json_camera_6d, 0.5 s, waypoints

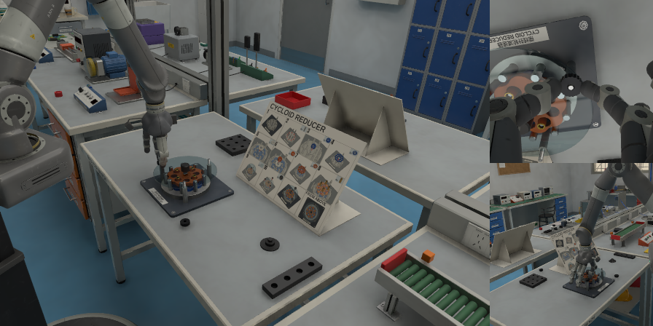R -289 -17 1305, -1 88 48, -40 -45 80, 21, tips 0 -24 175, 30 95 176, 0 21 177, -30 95 176. Base. Camera 722, 2 -87 -48
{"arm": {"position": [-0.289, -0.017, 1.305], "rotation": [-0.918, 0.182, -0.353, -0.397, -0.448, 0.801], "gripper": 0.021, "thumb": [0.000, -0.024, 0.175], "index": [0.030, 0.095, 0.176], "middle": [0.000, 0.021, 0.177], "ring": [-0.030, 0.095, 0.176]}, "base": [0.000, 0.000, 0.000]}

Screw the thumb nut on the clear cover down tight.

{"arm": {"position": [-0.289, -0.016, 1.306], "rotation": [-0.991, -0.078, 0.111, 0.135, -0.473, 0.871], "gripper": 0.000, "thumb": [0.000, 0.000, 0.165], "index": [0.030, 0.095, 0.176], "middle": [0.000, -0.014, 0.160], "ring": [-0.030, 0.095, 0.177]}, "base": [0.000, 0.000, 0.000]}
